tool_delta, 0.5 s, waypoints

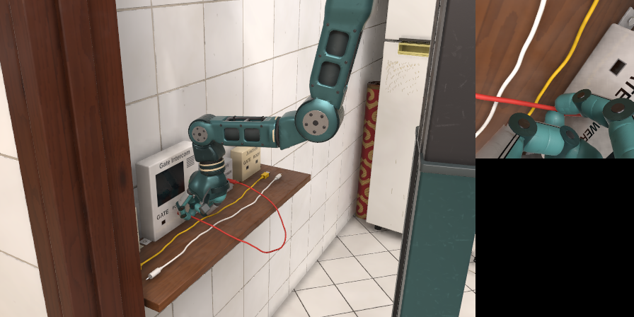R -121 571 1069, -42 87 26, -74 -50 45, 15, tips 0 29 105, 8 5 148, -8 5 147. Base. Camera 611, 0 36 93, 100 1 0

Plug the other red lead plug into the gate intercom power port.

R500509503500500500503t500500500i482489486m517489486 B500500500
